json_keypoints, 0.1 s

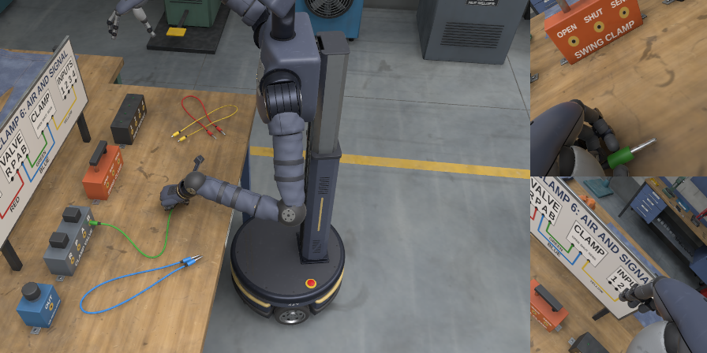R 509 -17 528, 0 0 -100, 100 0 0, 96, tips 15 -12 123, 21 106 124, 4 106 125, -13 107 122, -28 104 102. L 430 209 -3, -7 -23 -97, -96 27 0, 7, tips 17 -31 106, 18 -62 108, 6 -43 74, -10 -40 66, -21 -39 60. Base. Camera 218 1435 1366, -5 -70 -72, -100 8 0
{"right": {"points": [508.7, -17.5, 648.0, 450.6, -17.3, 528.0, 566.6, -17.4, 527.9], "thumb": [14.9, -12.0, 123.1], "index": [21.1, 105.6, 124.2], "middle": [3.9, 106.3, 125.3], "ring": [-12.5, 106.7, 121.6], "little": [-28.2, 104.4, 102.2]}, "left": {"points": [437.8, 236.1, 113.7, 416.6, 212.3, -2.8, 442.8, 205.0, -2.9], "thumb": [17.5, -30.7, 106.1], "index": [17.8, -62.5, 107.6], "middle": [6.4, -43.3, 74.4], "ring": [-9.8, -40.4, 66.2], "little": [-21.3, -39.3, 60.2]}, "base": [0.0, 0.0, 0.000]}

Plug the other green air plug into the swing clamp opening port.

{"right": {"points": [508.7, -17.2, 647.9, 450.6, -17.1, 528.0, 566.6, -17.2, 527.9]}, "left": {"points": [437.2, 235.9, 112.0, 418.3, 211.5, -4.5, 440.0, 205.4, -4.6], "thumb": [17.5, -33.1, 106.1], "index": [18.7, -58.3, 107.6], "middle": [6.3, -43.4, 74.7], "ring": [-10.6, -40.5, 65.8], "little": [-21.4, -39.3, 59.2]}, "base": [-0.1, 0.0, 0.000]}
